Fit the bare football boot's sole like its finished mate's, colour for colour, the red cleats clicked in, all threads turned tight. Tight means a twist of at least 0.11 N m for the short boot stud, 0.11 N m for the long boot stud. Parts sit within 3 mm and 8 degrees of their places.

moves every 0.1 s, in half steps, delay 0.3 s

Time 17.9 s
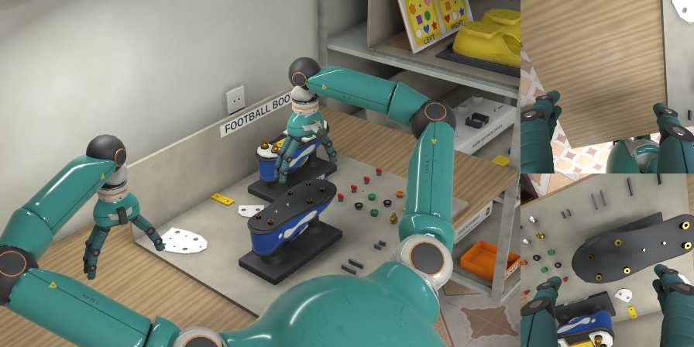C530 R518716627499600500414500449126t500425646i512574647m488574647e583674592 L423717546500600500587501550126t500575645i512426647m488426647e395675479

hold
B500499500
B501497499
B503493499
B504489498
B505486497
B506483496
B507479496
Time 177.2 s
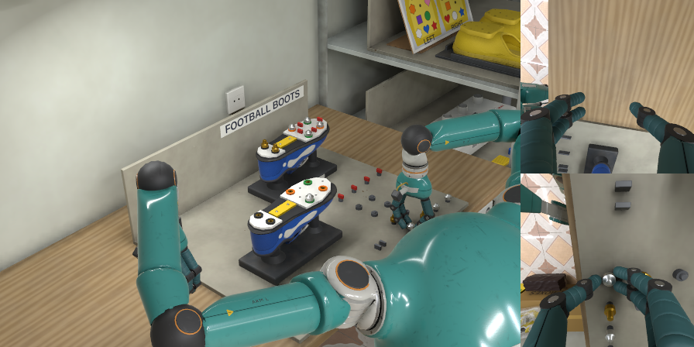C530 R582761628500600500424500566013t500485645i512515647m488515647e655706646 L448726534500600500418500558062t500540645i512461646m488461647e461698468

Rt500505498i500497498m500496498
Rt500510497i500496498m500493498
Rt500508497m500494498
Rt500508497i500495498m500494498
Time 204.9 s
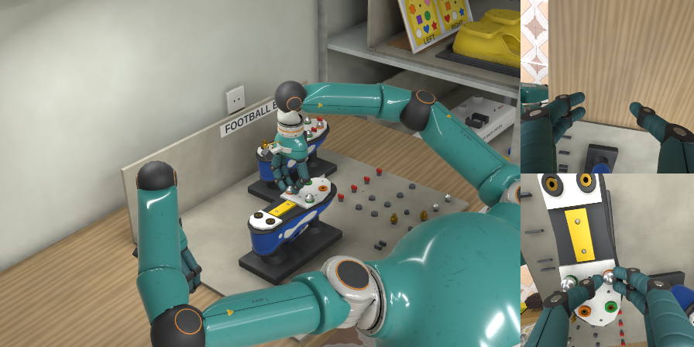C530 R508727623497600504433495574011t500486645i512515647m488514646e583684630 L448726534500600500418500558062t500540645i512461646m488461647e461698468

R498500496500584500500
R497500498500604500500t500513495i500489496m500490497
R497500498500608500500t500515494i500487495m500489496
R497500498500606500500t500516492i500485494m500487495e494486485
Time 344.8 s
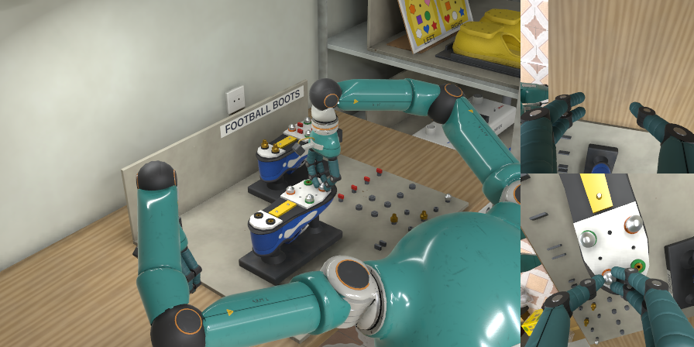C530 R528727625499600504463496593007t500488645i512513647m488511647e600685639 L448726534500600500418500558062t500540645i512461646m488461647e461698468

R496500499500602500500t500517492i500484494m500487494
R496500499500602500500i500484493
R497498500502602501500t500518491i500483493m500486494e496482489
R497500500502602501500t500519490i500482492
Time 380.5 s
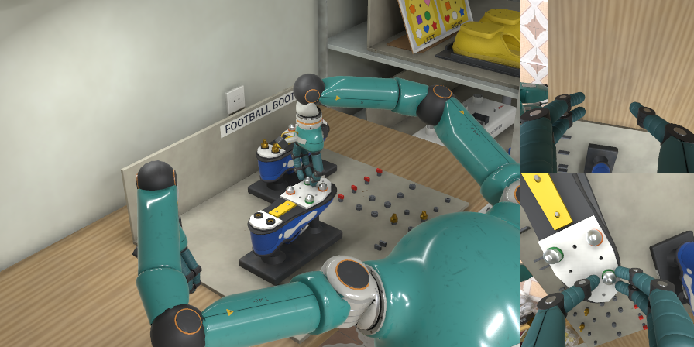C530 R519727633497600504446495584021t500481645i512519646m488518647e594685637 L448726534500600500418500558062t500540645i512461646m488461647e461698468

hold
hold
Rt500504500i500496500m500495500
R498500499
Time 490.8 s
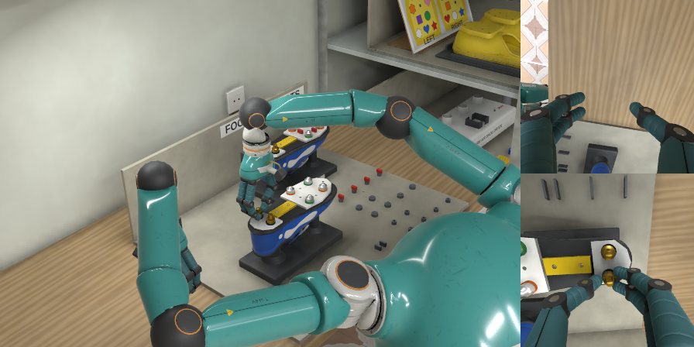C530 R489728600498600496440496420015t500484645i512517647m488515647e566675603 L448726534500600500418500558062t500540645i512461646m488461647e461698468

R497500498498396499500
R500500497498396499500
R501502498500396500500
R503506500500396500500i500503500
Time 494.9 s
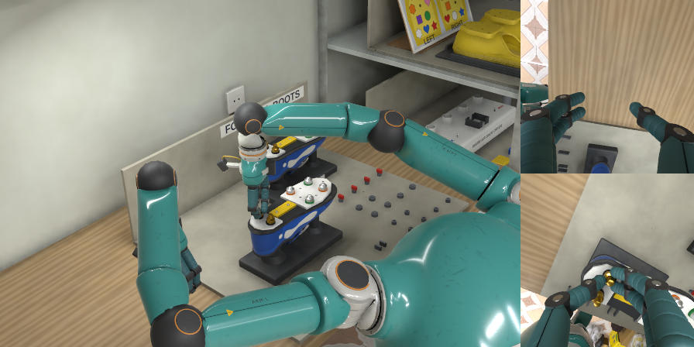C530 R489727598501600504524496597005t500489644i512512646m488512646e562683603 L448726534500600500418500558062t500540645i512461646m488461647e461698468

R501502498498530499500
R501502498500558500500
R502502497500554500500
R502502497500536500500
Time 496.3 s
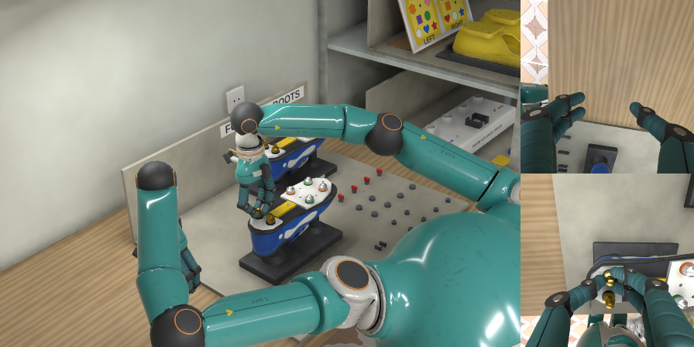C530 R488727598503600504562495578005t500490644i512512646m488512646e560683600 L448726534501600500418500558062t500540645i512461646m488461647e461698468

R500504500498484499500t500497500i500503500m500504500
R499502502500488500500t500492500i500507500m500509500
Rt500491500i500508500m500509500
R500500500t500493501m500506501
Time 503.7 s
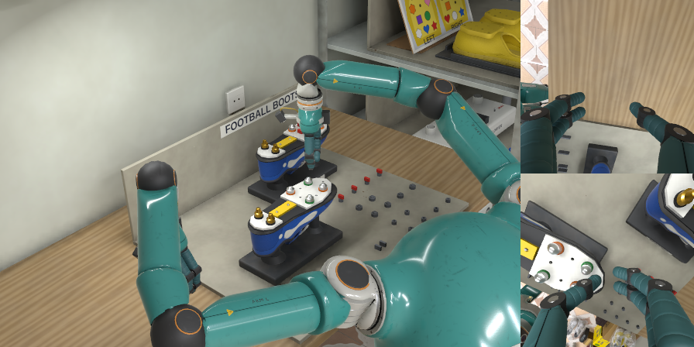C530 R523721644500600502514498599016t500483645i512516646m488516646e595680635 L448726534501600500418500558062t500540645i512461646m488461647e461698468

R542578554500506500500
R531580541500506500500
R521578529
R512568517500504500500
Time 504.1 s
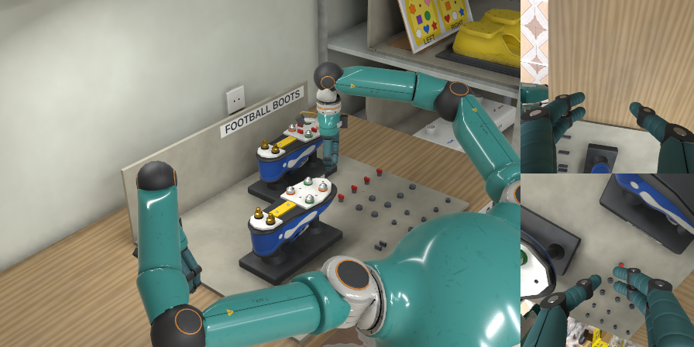C530 R536736661500600501518499598016t500483645i512516646m488516646e609689644 L448726534500600500418500558062t500540645i512461646m488461647e461698468

R506554509
R502538504500502500500
R502526501
R500512500
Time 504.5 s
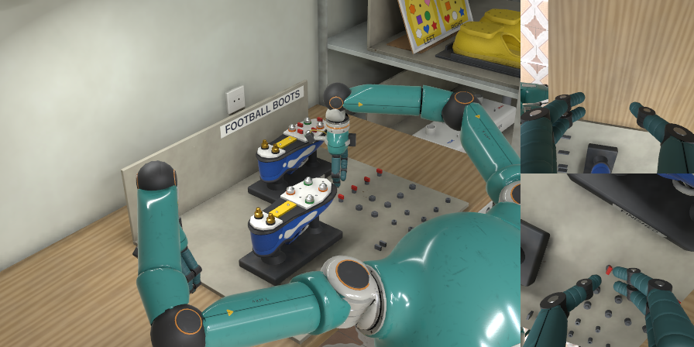C530 R540752667500600500521500598016t500483645i512516646m488516646e612696647 L448726534500600500418500558062t500540645i512461646m488461647e461698468

hold
hold
hold
hold
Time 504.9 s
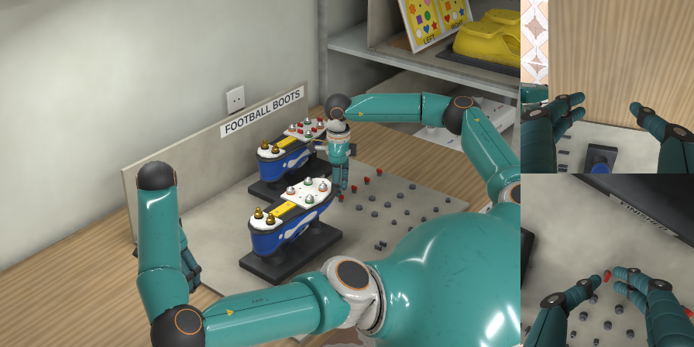C530 R540757667500600500522500598016t500483645i512516646m488516646e613697647 L448726534500600500418500558062t500540645i512461646m488461647e461698468

R498510499500498500500
R498520499499496502500
R498520499
R499512502
R500508500
hold
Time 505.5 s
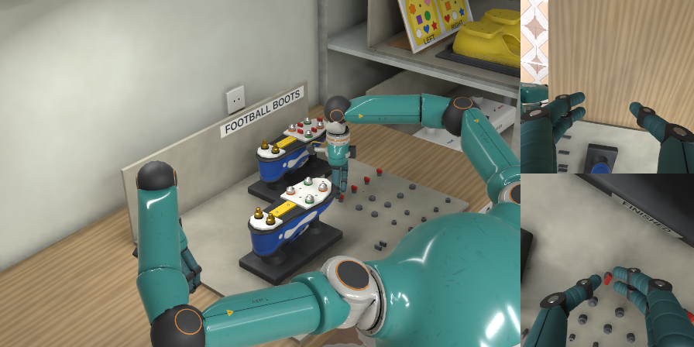C530 R540759667500600500520500598016t500483645i512516646m488516646e613699648 L448726534500600500418500558062t500540645i512461646m488461647e461698468

R500502500
hold
hold
Rt500503501i500504500m500497501
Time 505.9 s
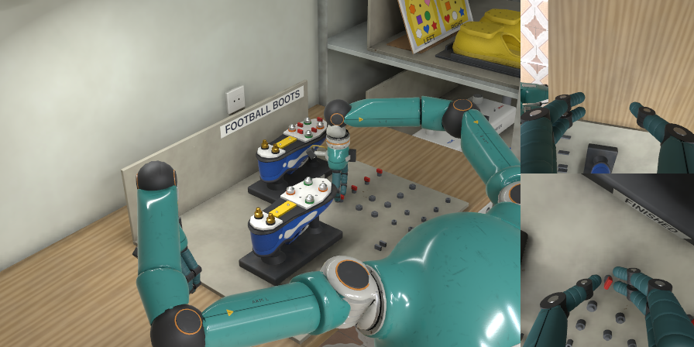C530 R540761667499600500520500598016t500483645i512516646m488516646e613700648 L448726534500600500418500558062t500540645i512461646m488461647e461698468

Ri500505501
Rt500504500i500505500m500497500
Rt500506499i500505500m500495499
Ri500505500m500495499
Ri500506500m500495499
Ri500506501m500495499
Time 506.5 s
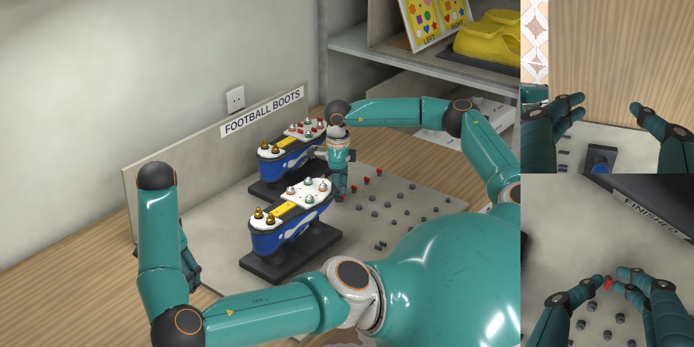C530 R540761667499600500520500598012t500488646i512521646m488513647e613700648 L448726534500600500418500558062t500540645i512461646m488461647e461698468

Ri500506501m500495499
Rt500502500i500506501m500495499
Ri500505500m500495498
Rt500503500i500504500m500494498
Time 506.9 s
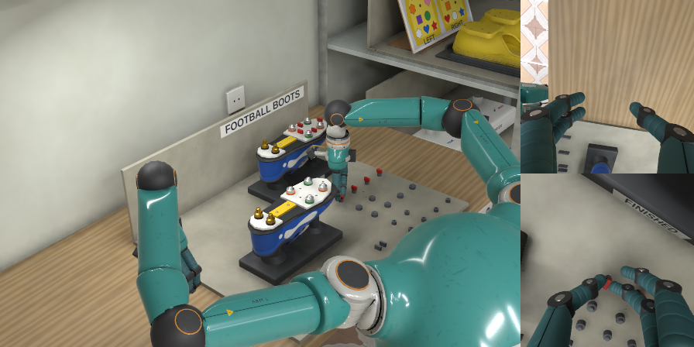C530 R540761667499600500520500598011t500490646i512528647m488509646e613700648 L448726534500600500418500558062t500540645i512461646m488461647e461698468

Rt500504499i500504499m500493497
R500500500i500504499
R500496500
R500490500
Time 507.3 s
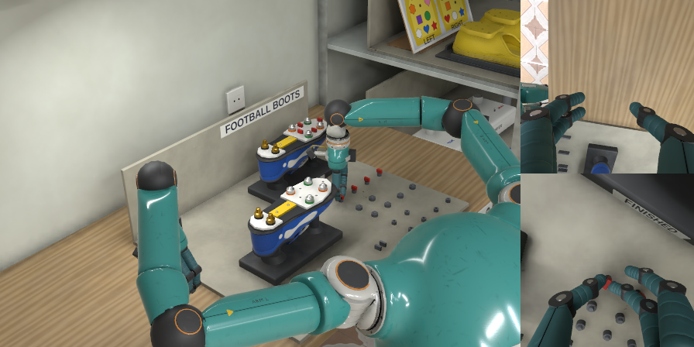C530 R540761667499600500520500598013t500491646i512534647m488508646e613700648 L448726534500600500418500558062t500540645i512461646m488461647e461698468

R500478500
R498464499
R496444492
R492426484e490458487
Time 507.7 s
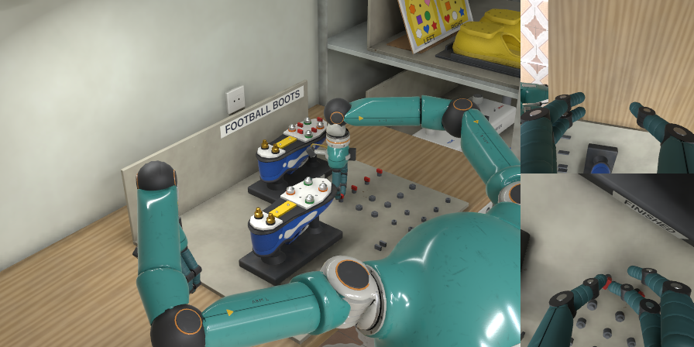C530 R540759667499600500520500598014t500491646i512536647m488508646e613699648 L448726534500600500418500558062t500540645i512461646m488461647e461698468

R483416472498502499500
R476416459
R467420447501502498500
R464426442
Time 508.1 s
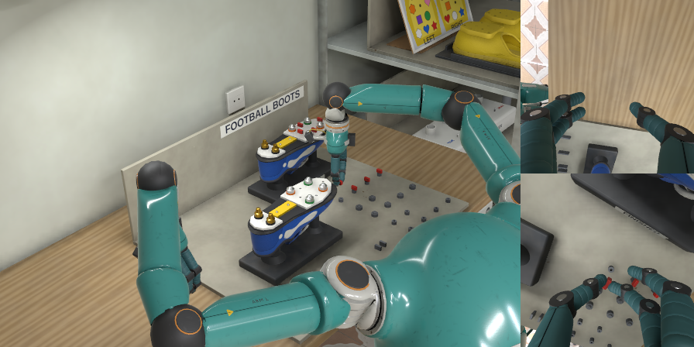C530 R538744663500600499521501598014t500491646i512537647m488508646e611691645 L448726534500600500418500558062t500540645i512461646m488461647e461698468

R461434435500502500500
R458442430
R454450425500502500500
R453458424
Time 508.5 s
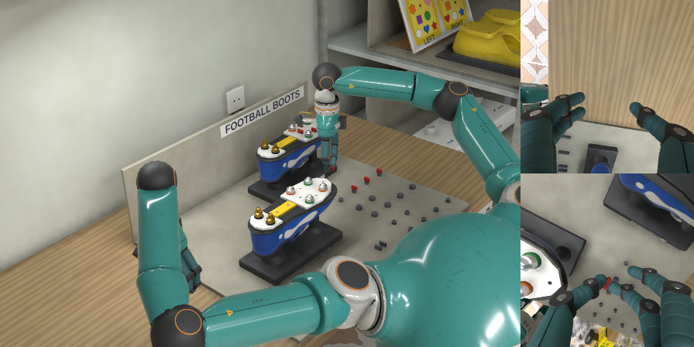C530 R530727651500600500522500598014t500491646i512537647m488507646e603683640 L448726534500600500418500558062t500540645i512461646m488461647e461698468

R451468420500502500500
R452480418
R456498426500502500500e460486467
R462514438
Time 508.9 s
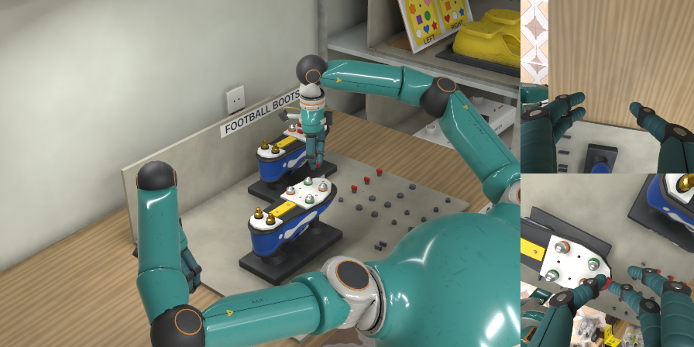C530 R521719636500600500523500597014t500491646i512537647m488507646e596679634 L448726534500600500418500558062t500540645i512461646m488461647e461698468

R473528457499502502500
R484538475499502502500
R493532490
R498522496
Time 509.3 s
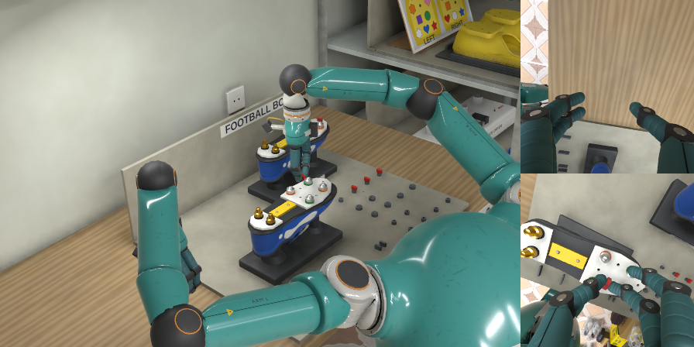C530 R512719621500600500524500597014t500491646i512537647m488507646e586676627 L448726534500600500418500558062t500540645i512461646m488461647e461698468

hold
R500504500
hold
hold
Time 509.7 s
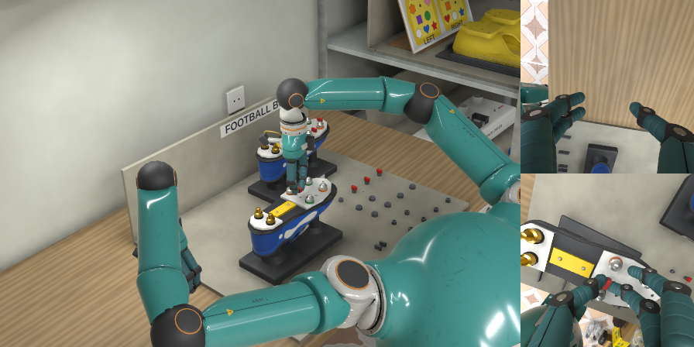C530 R511725619500600500525500597014t500491646i512537647m488507646e585679628 L448726534500600500418500558062t500540645i512461646m488461647e461698468

hold
R501506498509504502500
R502512497515506504500
R502510497512504504500
R501506498
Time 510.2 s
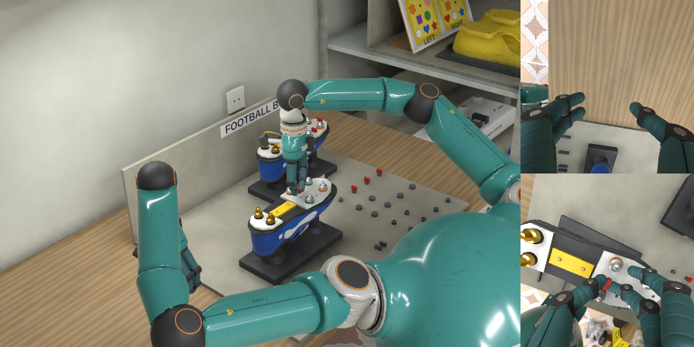C530 R511726619499600502526498596014t500491646i512537647m488507646e585678628 L448726534500600500418500558062t500540645i512461646m488461647e461698468

R500504500501500498500
R500504500
R500504500
Rt500500499i500504500m500498499
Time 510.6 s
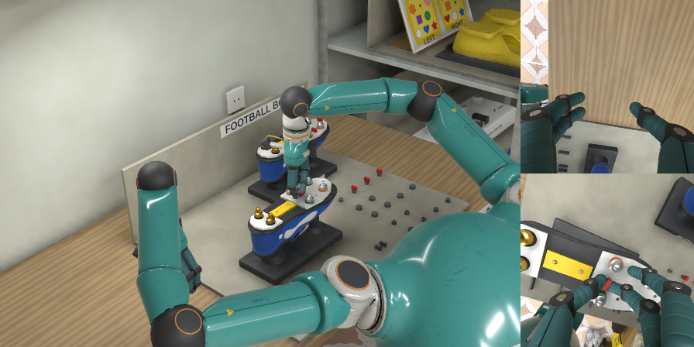C530 R511728618498600507528493596014t500491646i512537647m488507646e586678628 L448726534500600500418500558062t500540645i512461646m488461647e461698468

Rm500497499
Rt500500498i500504500m500496498
Rm500494497
hold
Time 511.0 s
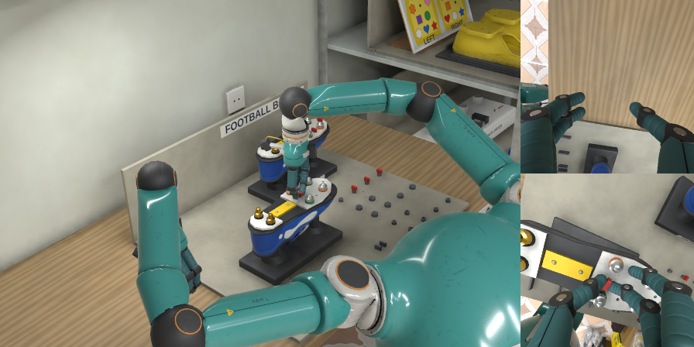C530 R511728618498600507528493596015t500491646i512538647m488508646e586678628 L448726534500600500418500558062t500540645i512461646m488461647e461698468

R500498500t500502500m500494498
R500486500
R500470503
R511456516500498500500
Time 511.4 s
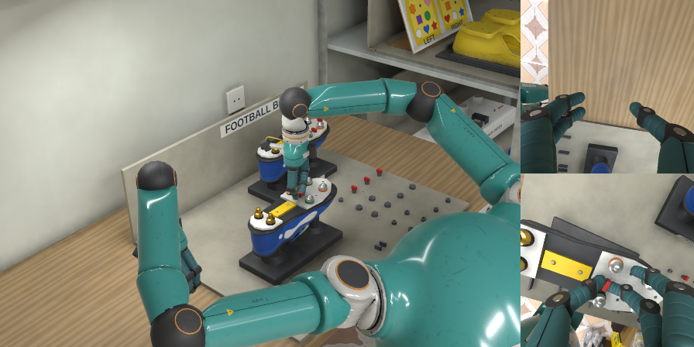C530 R511728618499600507528493596017t500489645i512541647m488506645e586678628 L448726534500600500418500558062t500540645i512461646m488461647e461698468

R520450533
R536466558497496500500
R547490576496494499500
R552514587497494498500
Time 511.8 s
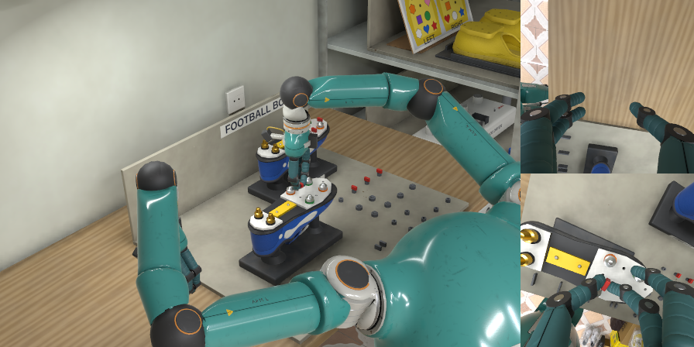C530 R513721621499600507527493596017t500489646i512541647m488506646e586676627 L448726534500600500418500558062t500540645i512461646m488461647e461698468

R550528586498494499500e550518536
R549542580498494499500e552522534
R547548576498494499500
R544558574497494498500
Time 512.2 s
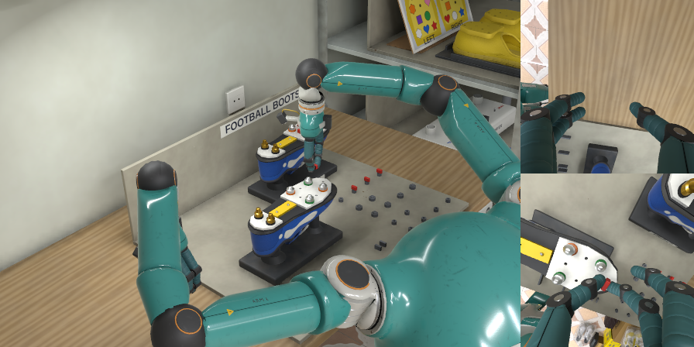C530 R523720637499600505523495597017t500489646i512541647m488506646e595677634 L448726534500600500418500558062t500540645i512461646m488461647e461698468

R542564570
R538572562497496500500
R534578554497494500500
R526580542497492498500
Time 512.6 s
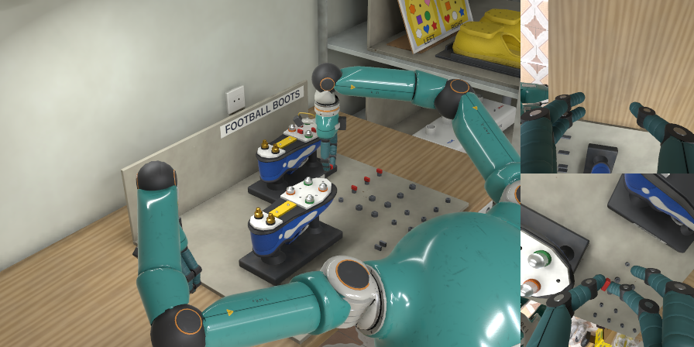C530 R533731654499600503519497598017t500489646i512541647m488506646e606683641 L448726534500600500418500558062t500540645i512461646m488461647e461698468

R517574531498494499500
R510562520498496499500
R507550510498496499500
R502536504e503512502
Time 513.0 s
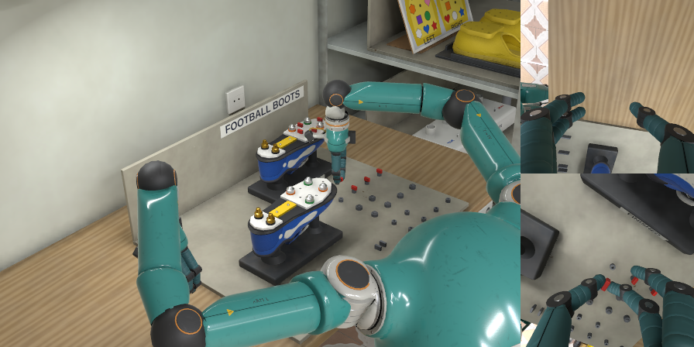C530 R540750665500600501514499599017t500489646i512541647m488506646e613694647 L448726534500600500418500558062t500540645i512461646m488461647e461698468

R502524501e502504501
R500510500
hold
hold
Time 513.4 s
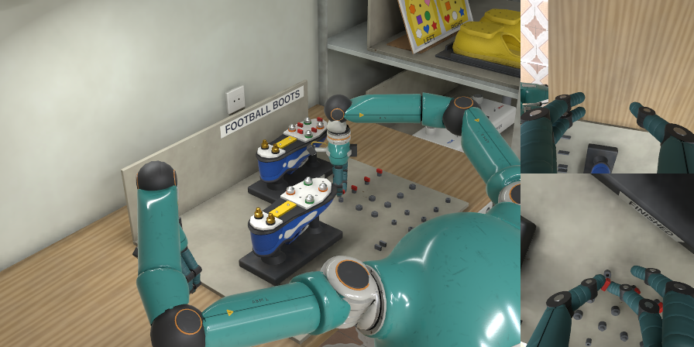C530 R541758667500600500512500599017t500489646i512541647m488506646e613698648 L448726534500600500418500558062t500540645i512461646m488461647e461698468

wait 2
R495504504
R492508507
R494510505
R496508502
hold
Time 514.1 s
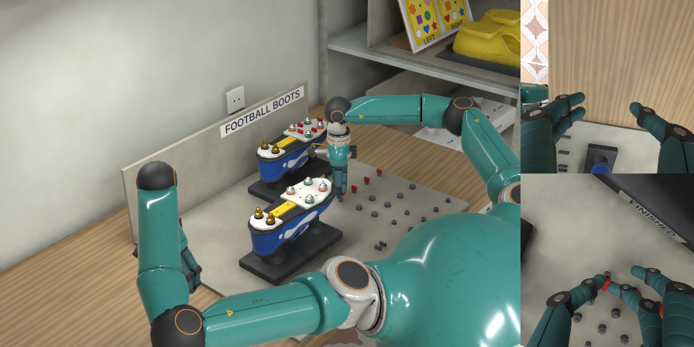C530 R540759667500600500512500599017t500489646i512541647m488506646e612699647 L448726534500600500418500558062t500540645i512461646m488461647e461698468

R500504500
hold
R500502500
hold
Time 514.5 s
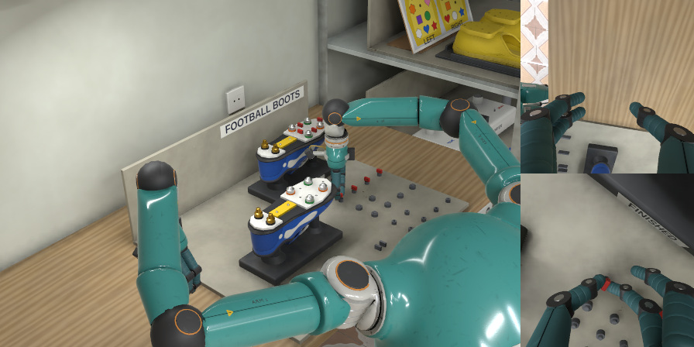C530 R539761668500600500512500599017t500489646i512541647m488506646e611699648 L448726534500600500418500558062t500540645i512461646m488461647e461698468

R500502500
hold
hold
Rt500497499m500503500
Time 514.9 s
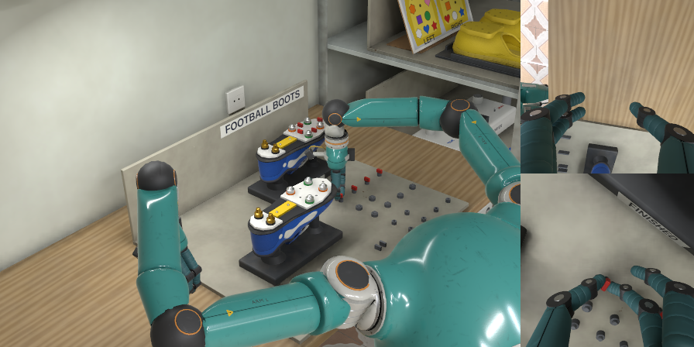C530 R539761668500600500512500599017t500489646i512541647m488506645e611699648 L448726534500600500418500558062t500540645i512461646m488461647e461698468

hold
Rt500497499
Rt500497499m500503500
Rt500495500
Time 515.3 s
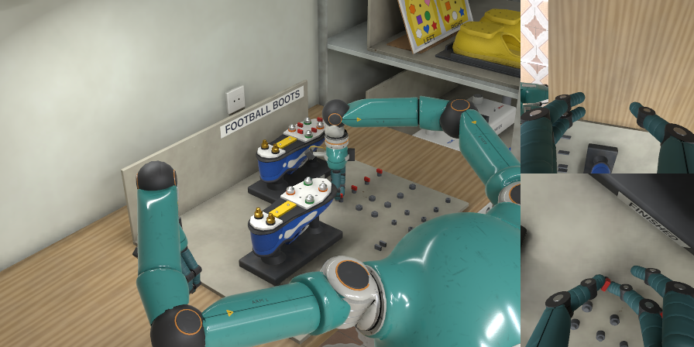C530 R539761668500600500512500599019t500488645i512541647m488507645e611699648 L448726534500600500418500558062t500540645i512461646m488461647e461698468

Rt500494501m500503500
Rt500493501m500504500
Rm500504500
Rm500504500
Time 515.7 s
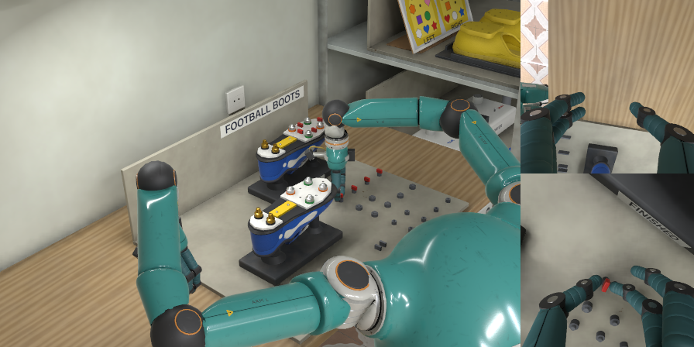C530 R539761668500600500512500599026t500482645i512541647m488511645e611700648 L448726534500600500418500558062t500540645i512461646m488461647e461698468

Rt500499500m500505501
Rm500505501
Rm500505501
R500498500t500504500i500496500m500499500
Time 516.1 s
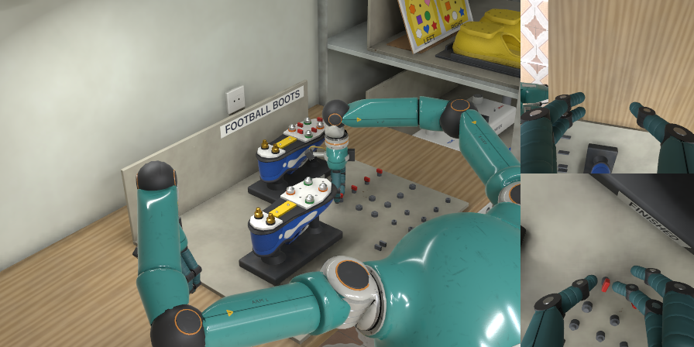C530 R539761668500600500512500599033t500477645i512541647m488515645e611699648 L448726534500600500418500558062t500540645i512461646m488461647e461698468

R500494500i500488500m500498500
R500490500t500504500i500488500
R500488500500504500500t500503500i500488500
R500486500500508500500i500488500
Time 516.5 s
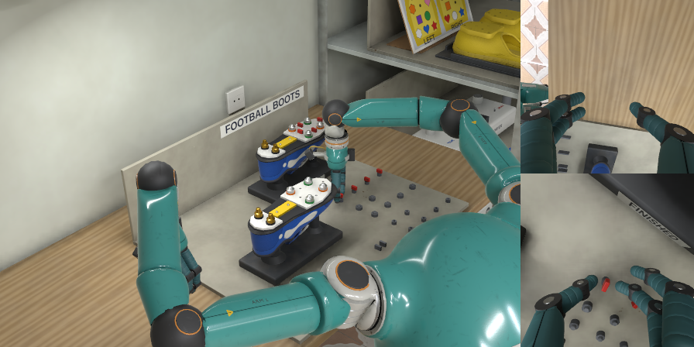C530 R539761668500600500512500599032t500479645i512539647m488518646e611699648 L448726534500600500418500558062t500540645i512461646m488461647e461698468

R501488498500512500500i500488500
R502490497500514500500t500502500i500500499m500499500
R502492497500512500500t500505498i500500499m500496499
R501494498t500499500i500499500m500501500
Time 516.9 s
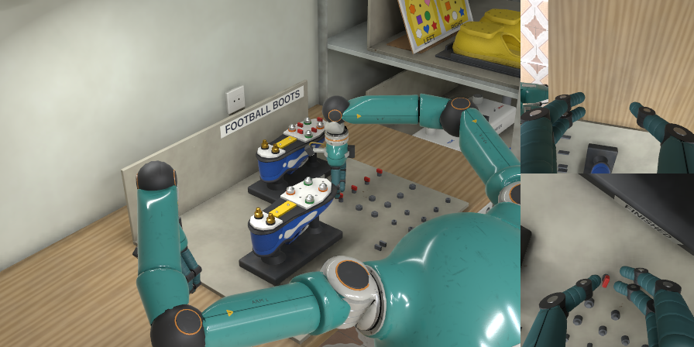C530 R539758668500600500518500598019t500483645i512522647m488516646e611698647 L448726534500600500418500558062t500540645i512461646m488461647e461698468

R500496497t500502500i500495500m500499500
Rt500504499i500493499m500497499
R500500500t500507497i500493498m500495498
Rt500497501i500501501m500501501
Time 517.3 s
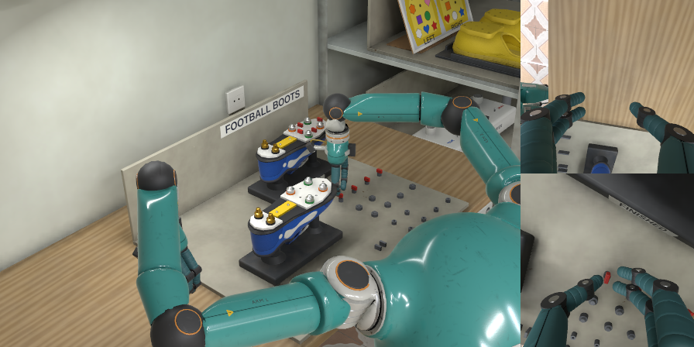C530 R540757667500600500523500597016t500485645i512520646m488515646e612697647 L448726534500600500418500558062t500540645i512461646m488461647e461698468

Rt500494502i500500501
hold
hold
R500504500500490500500m500501500
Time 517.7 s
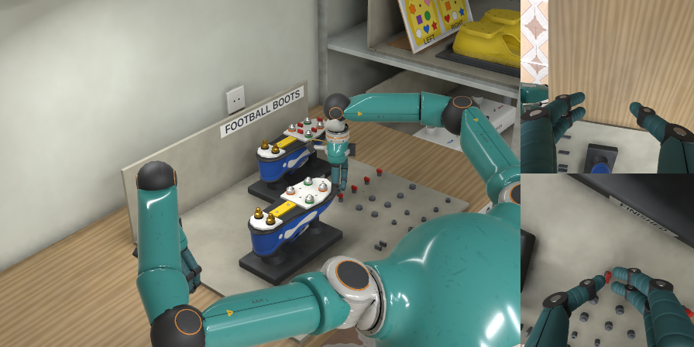C530 R540757667500600500523500597013t500486645i512517646m488514646e612697647 L448726534500600500418500558062t500540645i512461646m488461647e461698468

R498508499500478500500
R498508499500474500500
R498508499499476502500
R498510499499486502500
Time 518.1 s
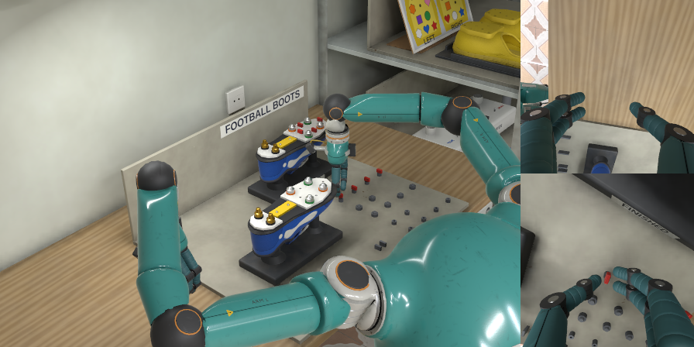C530 R540757667500600500515500599016t500483645i512516646m488516647e612698647 L448726534500600500418500558062t500540645i512461646m488461647e461698468

R500512500
R500508500
R500504500
hold
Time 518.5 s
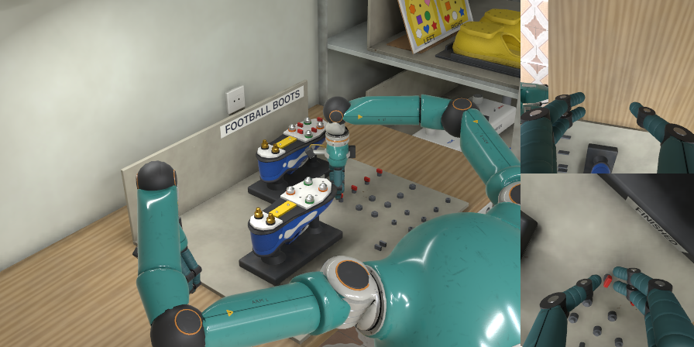C530 R539759667500600500504501600016t500483645i512516646m488516647e612699648 L448726534500600500418500558062t500540645i512461646m488461647e461698468

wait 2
Rt500503501i500504500m500497500
Ri500505501
Rt500504501i500505501m500496500
Rt500505500i500505501m500496500
Rt500505499i500505500m500496499
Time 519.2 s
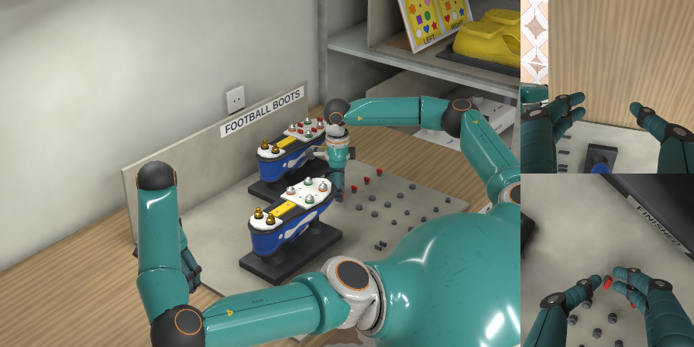C530 R539760667500600500504500600015t500484646i512518646m488515647e612699648 L448726534500600500418500558062t500540645i512461646m488461647e461698468

Ri500504500m500495499
Ri500504500m500496499
Ri500505500m500495499
Rt500502499i500505500m500495499
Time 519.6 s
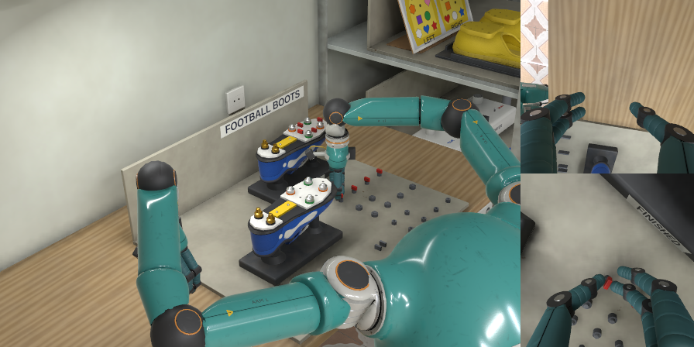C530 R539760667500600500504500600010t500490646i512524647m488510646e612699648 L448726534500600500418500558062t500540645i512461646m488461647e461698468

Rt500503499i500505500
Rt500504499i500505500m500494498
Rt500505498i500505500
Ri500505500
